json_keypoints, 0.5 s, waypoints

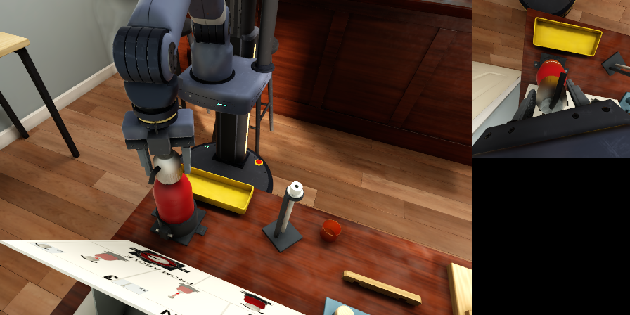R 600 158 193, 0 0 -100, -48 88 0, 61. Camera 893 398 590, -67 -23 -71, -36 93 4
{"arm": {"points": [599.1, 158.4, 313.1, 618.9, 122.9, 193.2, 580.3, 194.0, 193.0]}}

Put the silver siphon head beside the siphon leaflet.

{"arm": {"points": [598.5, 158.5, 314.3, 608.9, 142.4, 194.2, 590.5, 176.1, 194.3]}}
